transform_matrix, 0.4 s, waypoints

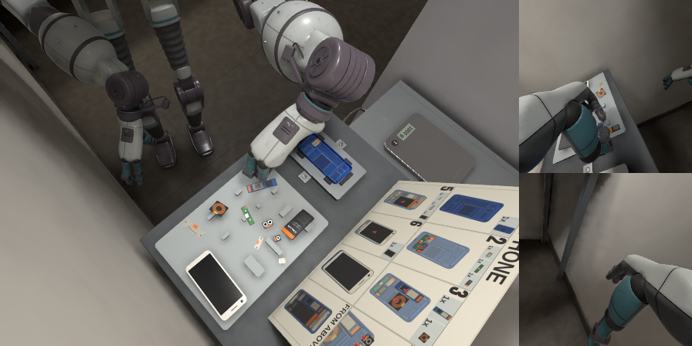R 337 -121 573, 0 1 -100, 82 -57 0, 119, tips 21 -14 152, 30 130 154, 6 130 154. L 602 171 881, -4 -2 -100, -43 90 0, 5, tips 24 -40 133, 26 -76 135, 9 -54 92. Base. Camera 832 25 1482, -33 19 -93, 38 92 5
right matrix: 0.568 0.823 0.002 0.337 0.823 -0.568 0.007 -0.121 0.007 -0.003 -1.000 0.573; gripper: 0.119; thumb: 0.021 -0.014 0.152; index: 0.030 0.130 0.154; middle: 0.006 0.130 0.154
left matrix: -0.901 -0.433 -0.036 0.602 -0.433 0.901 -0.019 0.171 0.041 -0.002 -0.999 0.881; gripper: 0.005; thumb: 0.024 -0.040 0.133; index: 0.026 -0.076 0.135; middle: 0.009 -0.054 0.092
base: 0.000 0.000 0.000

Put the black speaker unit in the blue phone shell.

right matrix: 0.568 0.823 0.002 0.337 0.823 -0.568 0.008 -0.121 0.007 -0.003 -1.000 0.573; middle: 0.006 0.130 0.155
left matrix: -0.903 -0.421 -0.085 0.588 -0.419 0.907 -0.042 0.163 0.095 -0.003 -0.995 0.847
